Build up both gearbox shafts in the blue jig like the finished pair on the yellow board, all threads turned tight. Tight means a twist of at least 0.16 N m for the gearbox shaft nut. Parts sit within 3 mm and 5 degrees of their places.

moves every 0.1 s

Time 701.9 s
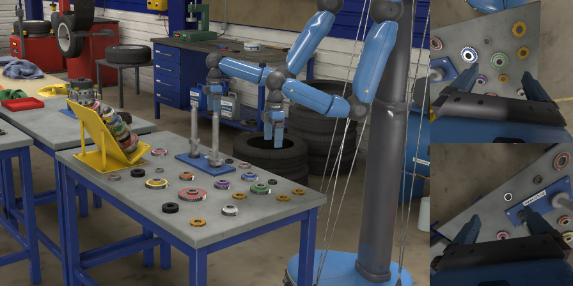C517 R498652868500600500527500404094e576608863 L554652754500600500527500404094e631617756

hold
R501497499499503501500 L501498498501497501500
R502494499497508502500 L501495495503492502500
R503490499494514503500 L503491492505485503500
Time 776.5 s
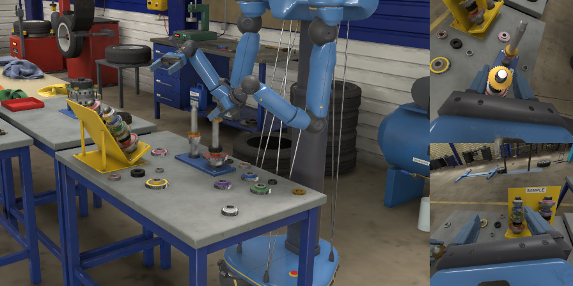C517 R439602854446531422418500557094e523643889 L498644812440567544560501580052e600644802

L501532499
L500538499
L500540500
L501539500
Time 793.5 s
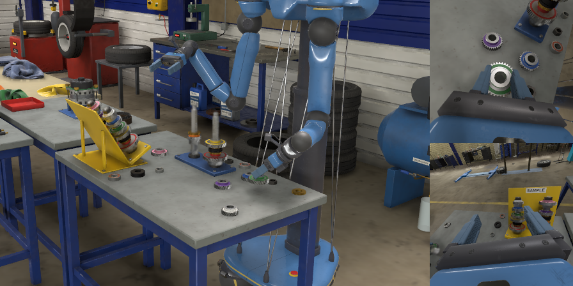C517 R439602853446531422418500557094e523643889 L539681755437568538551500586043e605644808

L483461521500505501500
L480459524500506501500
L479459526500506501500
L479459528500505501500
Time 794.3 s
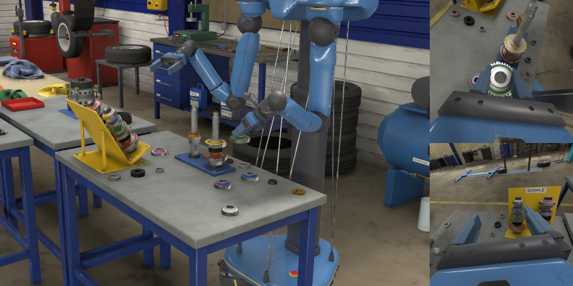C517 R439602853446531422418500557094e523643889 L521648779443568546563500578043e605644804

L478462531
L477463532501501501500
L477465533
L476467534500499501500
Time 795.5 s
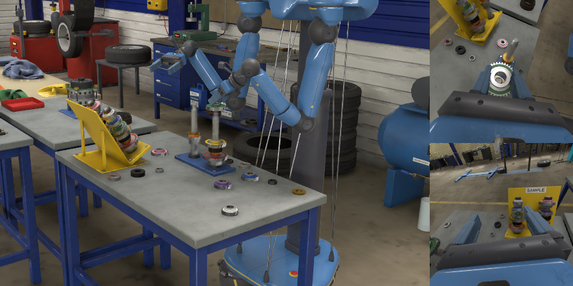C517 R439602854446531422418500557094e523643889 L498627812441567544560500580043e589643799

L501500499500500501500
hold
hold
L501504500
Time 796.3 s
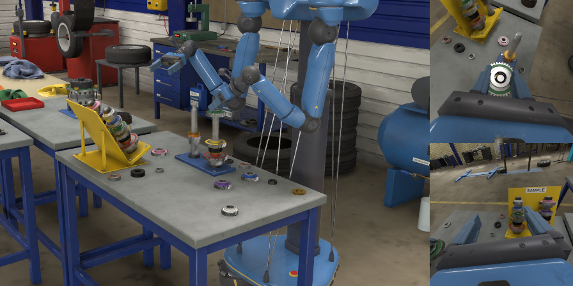C517 R439602853446531422418500557094e523643889 L498634811440567544560500580043e594644800

L501515500
L501519500
L501526499
L501532499
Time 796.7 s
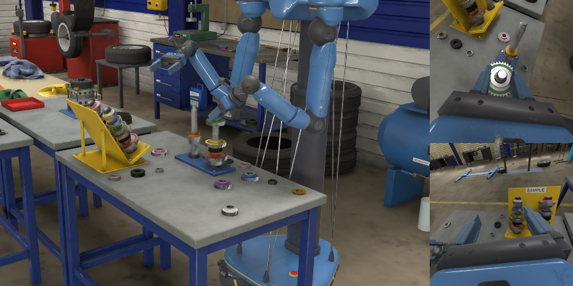C517 R439603854446531422418500557094e523643889 L498644812440567544560500580043e600644802

L501536499
L501533499
L500527499
L500517500
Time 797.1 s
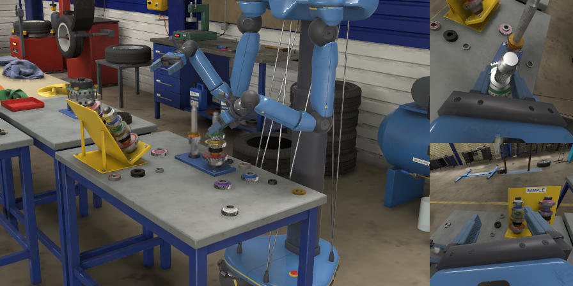C517 R439602854446531422418500557094e523643889 L498658812440567544560500580043e607644803

L500509500500500500511
hold
hold
hold
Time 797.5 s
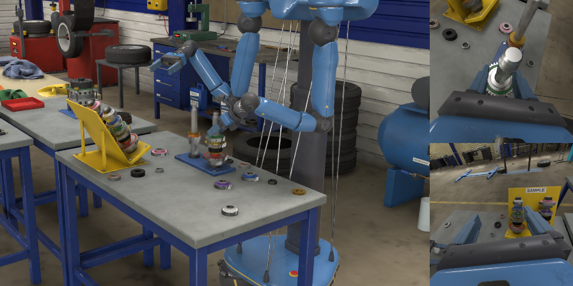C517 R439602854446531422418500557094e523643889 L498659812440567544560500580054e608644803

hold
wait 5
L500501500
hold
hold
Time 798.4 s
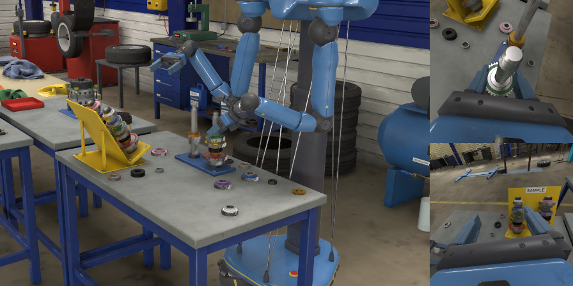C517 R439602854446531422418500557094e523643889 L498660812440567544560500580054e608644803

hold
L506494496
L511488492
L513485490
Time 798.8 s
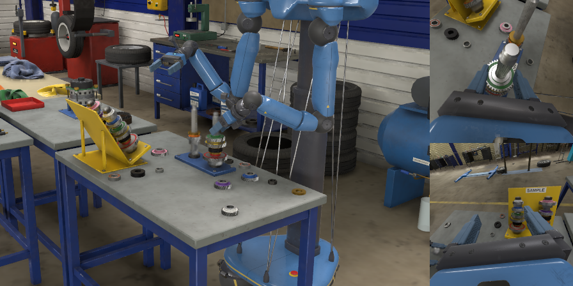C517 R439602854446531422418500557094e523643889 L501656809440567544560500580054e609644804

L513484489500501500500
L508489485499505502500
L500497482497508503500
L491502479498509503500
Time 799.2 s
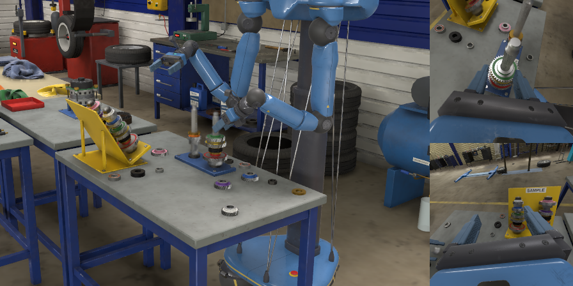C517 R439602854446531422418500557094e523643889 L504653803442566547566504575054e607644804

L483504477499508503500
L472507479501505502500
L463510483503502500500
L456514490503499499500
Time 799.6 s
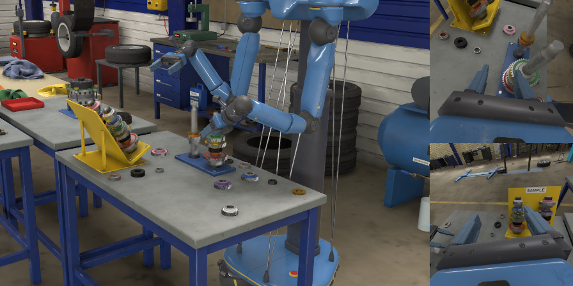C517 R439602853446531422418500557094e523643889 L493656795444564553571504571054e594643797

L452517495503497498500
L451520501502495498500
L452522506501494498500
L453524509500494498500
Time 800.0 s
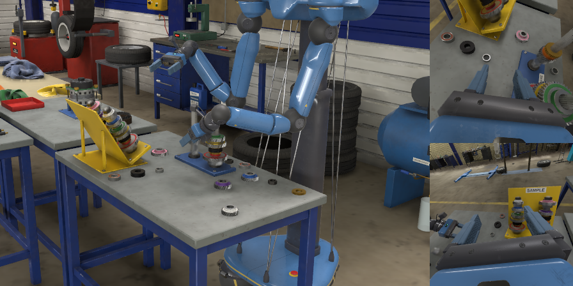C517 R439602853446531422418500557094e523643889 L469666795443564552566499575054e578640792

L454525510499493499500
L456526511499492499500
L457527512499491499500
L460528512499490500500
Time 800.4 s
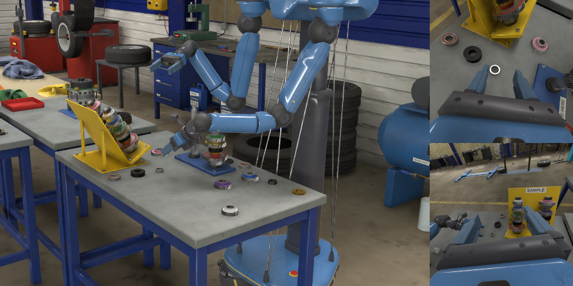C517 R439602854446531422418500557094e523643889 L449677799438565544557498582054e564635792

L467527510498491500500
L477524508498493499500
L486519505498495499500
L494514502498497500500
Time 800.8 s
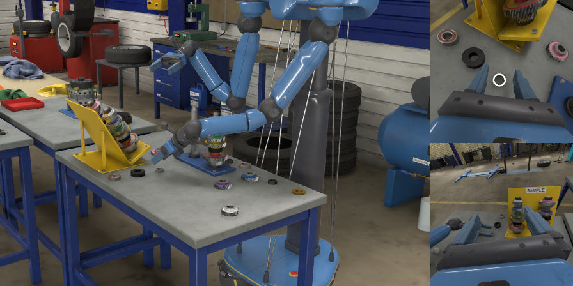C517 R439603854446531422418500557094e523643889 L440687802436567537549500587054e555630794

L499508501
L501504501
hold
L500500500
hold
L500501500
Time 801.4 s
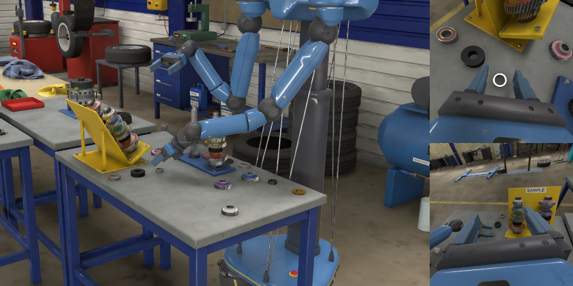C517 R439602854446531422418500557094e523643889 L440689802435567536549500587054e554629794

L500506501
L500512501
L501515501
L500513500
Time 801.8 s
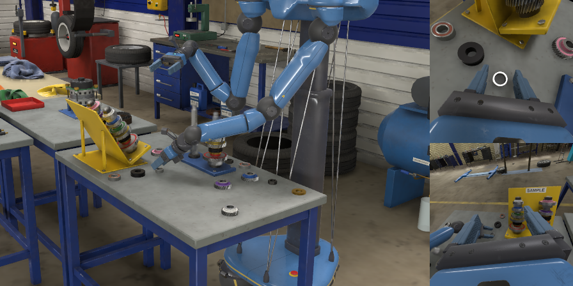C517 R439602854446531422418500557094e523643889 L440693802435567536549500587054e553628794

L500510500
L500506500501500500500
hold
hold
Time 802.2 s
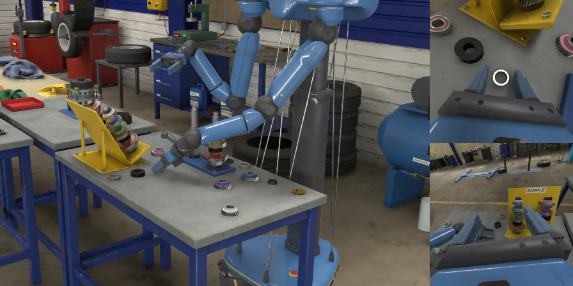C517 R439602854446531422418500557094e523643889 L440696802435567537549500587054e551627793

hold
L501500500500500500460
L501500500500500500460
L500500500500500500460
hold
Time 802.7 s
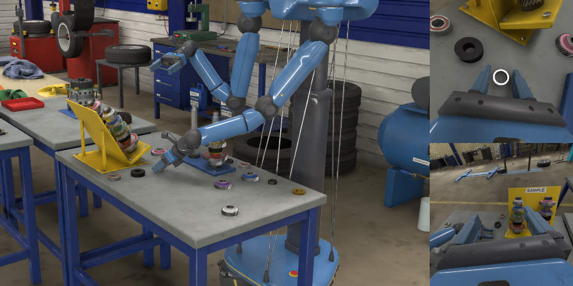C517 R439602854446531422418500557094e523643889 L440697802435567537549500587039e551627793

L500499500500500500461
hold
hold
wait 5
L500492500
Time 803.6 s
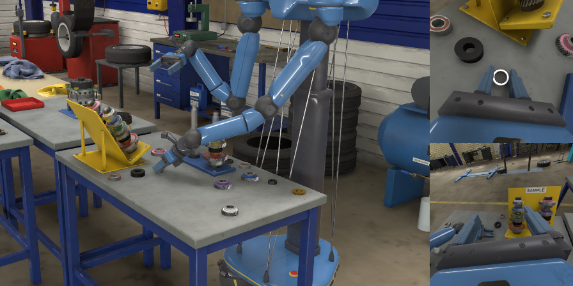C517 R439602854446531422418500557094e523643889 L440696802435567537549500587034e551627793

L501483500
L506474501500503500500
L512468503500506500500
L519461504500508500500
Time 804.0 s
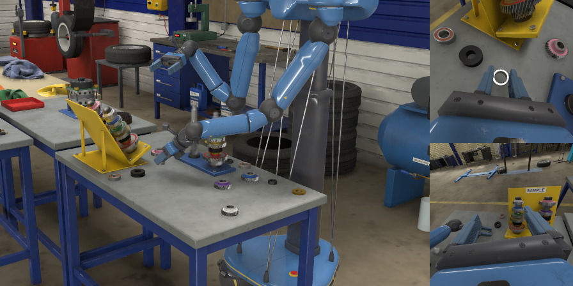C517 R439602854446531422417500557094e523643889 L442686803437567539553500585034e557631794

L524457504500509500500
L528456504500509500500
L530457505500508500500
L531458505501507500500
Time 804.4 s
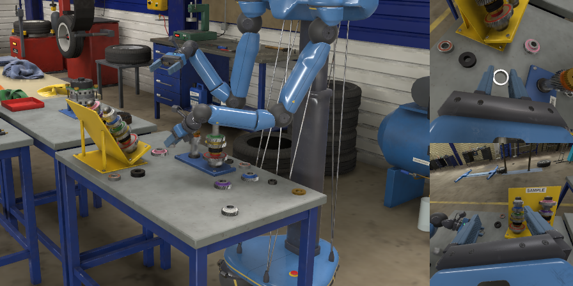C517 R439602853446531422417500556094e523643889 L454667805442567546562500578034e566636794

L531458505501506500500
L532459505500505500500
L534460505500504500500
L535461505
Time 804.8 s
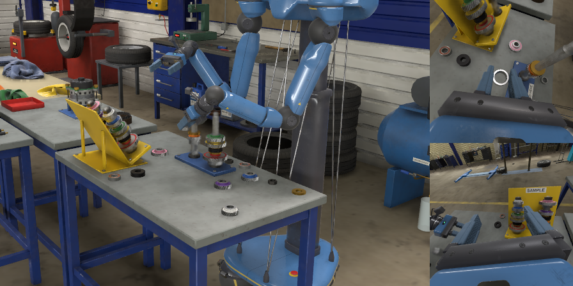C517 R439602854446531422417500556094e523643889 L468649807445567550568501574034e573639795

L535462506501502500500
L537464506
L538467506
L538474506
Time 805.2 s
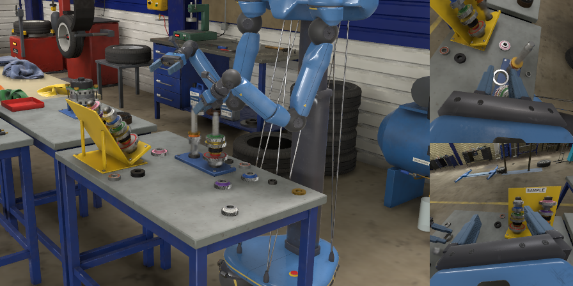C517 R439602854446531422417500556094e523643889 L485634809446567551569500573034e580641796

L536482506500502500500
L530491505
L522498504
L511503503
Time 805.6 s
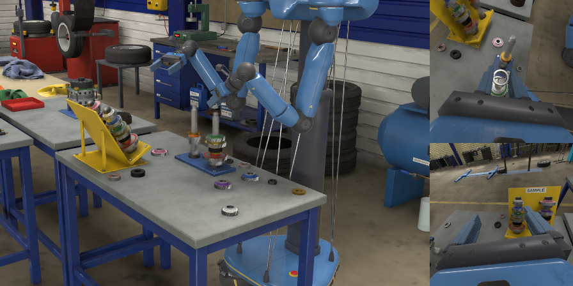C517 R439602854446531422417500557094e523643889 L498629811446567551570501572034e587642798

L503505501
L500504500
hold
hold
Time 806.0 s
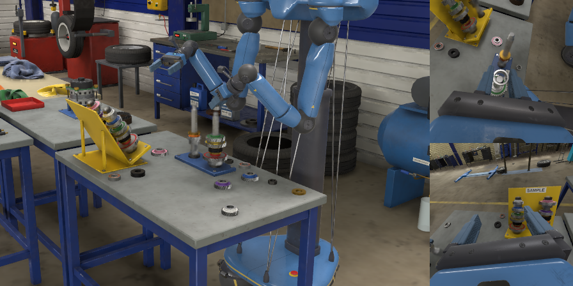C517 R439602854446531422418500557094e523643889 L499631812446567552570500572034e589643798

hold
L500505500
L500511500500500499500
L500514500
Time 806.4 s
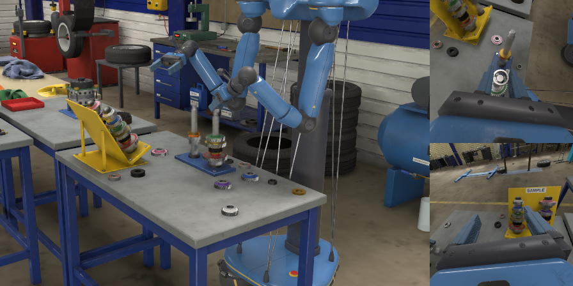C517 R439602854446531422418500557094e523643889 L499634812447567552570500572034e590643799

L500514500
L500514500
L500514500
L500516500
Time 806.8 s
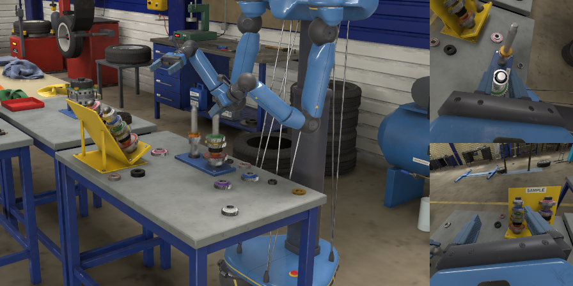C517 R439602854446531422418500557094e523643889 L498640812447567552570500571034e594643800

L501520499500499500500
L500524499
L500529499
L501527500
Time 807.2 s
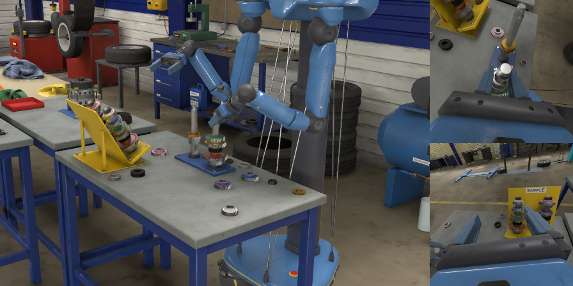C517 R439602854446531422418500557094e523643889 L498651812447567552570500572034e600644801

L501522500
L500514500
L500508500500500500512
hold
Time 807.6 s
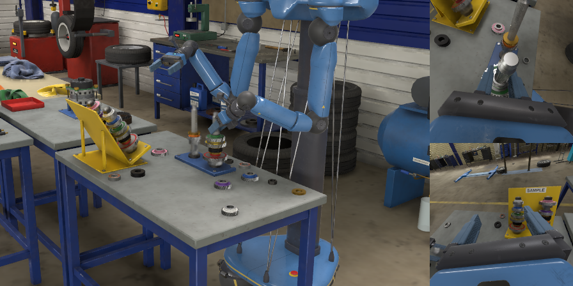C517 R439602853446531422418500557094e523643889 L498657812446566552569500572034e603644802

hold
hold
hold
hold
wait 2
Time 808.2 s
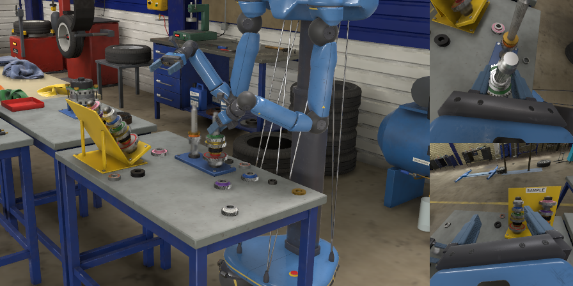C517 R439602854446531422418500557094e523643889 L498657812446567552569500572046e603644802

L504494496500500500516
L509489491
L512486488
L514485487
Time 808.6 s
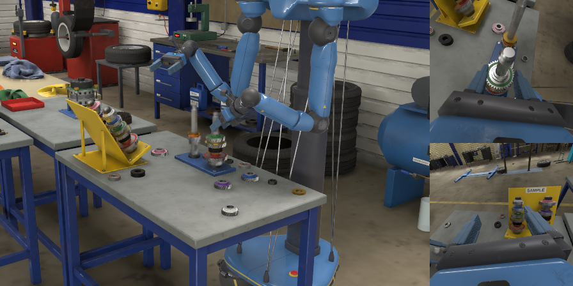C517 R439602854446531422418500557094e523643889 L503652808446567552569500572061e603644802

L516494486499502500500
L518507485499504500500
L523518483500505500500
L528525480500506500500
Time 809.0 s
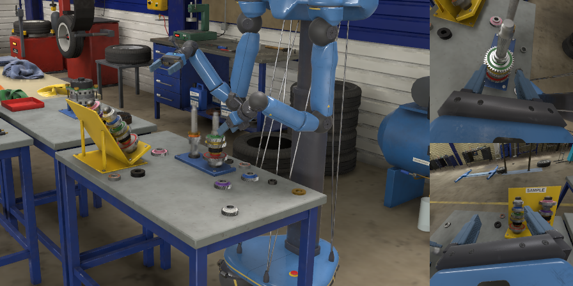C517 R439603854446531422417500557094e523643889 L512656801449567555574500568062e607644804

L530531478500505499500
L531535478500504499500
L530537479500503499500
L529538481500502499500
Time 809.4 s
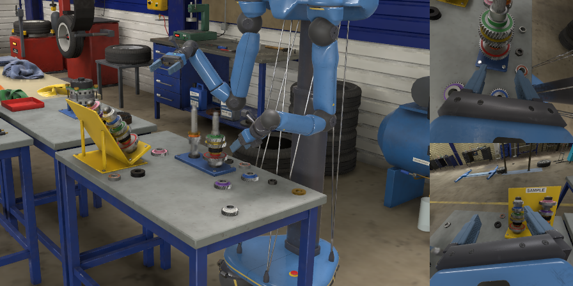C517 R439602854446531422417500557094e523643889 L525672791453567558577499563062e612643809

L526538483
L522535486499501500500
L515528491
L509522494500501500500
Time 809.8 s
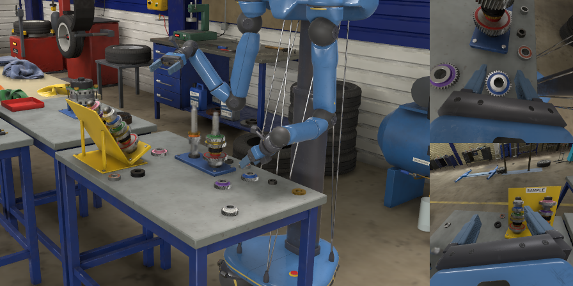C517 R439602854446531422418500557094e523643889 L533684787453567558578500563062e613643813

L504515497
L501508499
L500503500
hold
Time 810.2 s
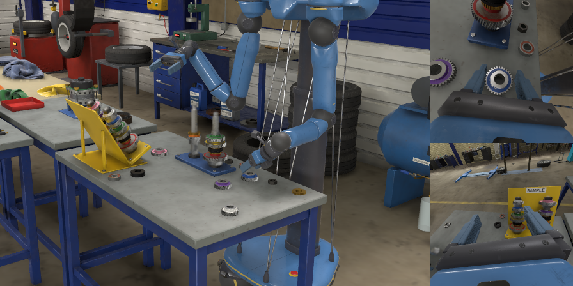C517 R439602853446531422418500557094e523643889 L534689786454566559578500562062e612643813

hold
L500505500
L500511500
L500510499
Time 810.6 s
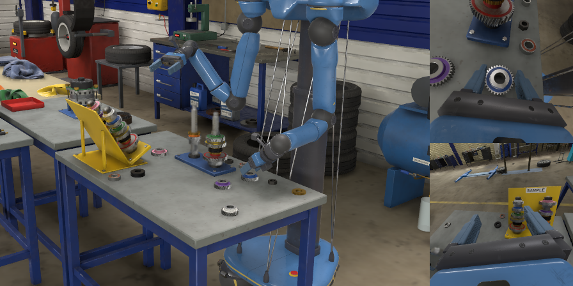C517 R439602854446531422418500557094e523643889 L534692786454567559578500562062e612643813

L500506499
L500503500499500500500
hold
hold
L500499500500500500460
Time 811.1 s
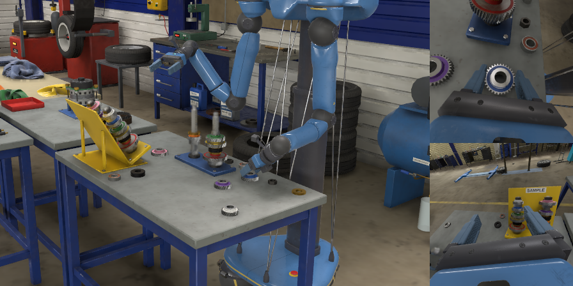C517 R439602854446531422418500557094e523643889 L534693786454567558578500562062e612643813

L500499500500500500460
L500500500500500500460
L500500500
L500500500500500500460
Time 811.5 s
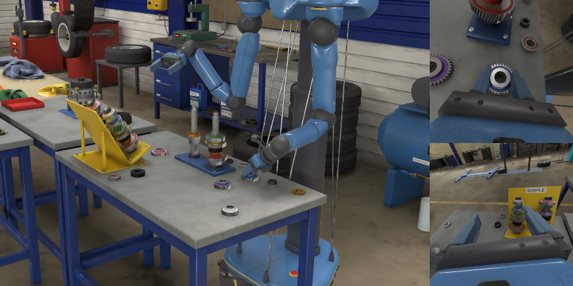C517 R439602854446531422418500557094e523643889 L534693786454567558578500562043e612643813

L500499500500500500490
L500499500500500500490
L500499500500500500490
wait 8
L500490500
L499480500
